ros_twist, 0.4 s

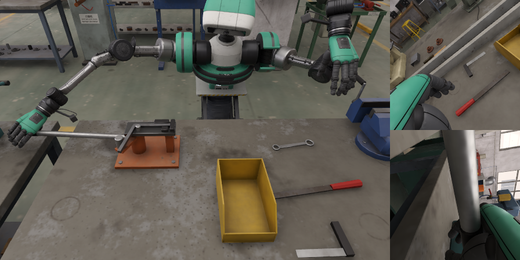R 532 -840 47, 19 -69 -70, 97 2 24, 17, tips 13 33 124, 21 65 125, 4 65 125, -12 65 122, -27 68 109. L 570 263 325, 0 0 -100, -100 0 0, 96, tips 15 12 123, 21 -106 124, 4 -106 125, -13 -107 122, -28 -104 102. Camera 1269 -169 707, -77 1 -64, 2 100 0

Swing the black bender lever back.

right_twist: {linear: {x: 0.004, y: 0.003, z: 0.002}, angular: {x: -0.01, y: 0.09, z: -0.04}}
right_gripper: {position: 0.017}
right_thumb: {thumb_x: 0.004, thumb_y: -0.009, thumb_z: 0.001}
right_index: {index_x: 0.000, index_y: 0.000, index_z: 0.000}
right_middle: {middle_x: 0.000, middle_y: 0.000, middle_z: 0.000}
right_ring: {ring_x: 0.000, ring_y: 0.000, ring_z: 0.000}
right_little: {little_x: 0.000, little_y: 0.000, little_z: 0.000}
left_twist: {linear: {x: 0.000, y: 0.001, z: 0.000}, angular: {x: 0.00, y: 0.00, z: 0.00}}
left_gripper: {position: 0.096}
left_thumb: {thumb_x: 0.000, thumb_y: 0.000, thumb_z: 0.000}
left_index: {index_x: 0.000, index_y: 0.000, index_z: 0.000}
left_middle: {middle_x: 0.000, middle_y: 0.000, middle_z: 0.000}
left_ring: {ring_x: 0.000, ring_y: 0.000, ring_z: 0.000}
left_little: {little_x: 0.000, little_y: 0.000, little_z: 0.000}
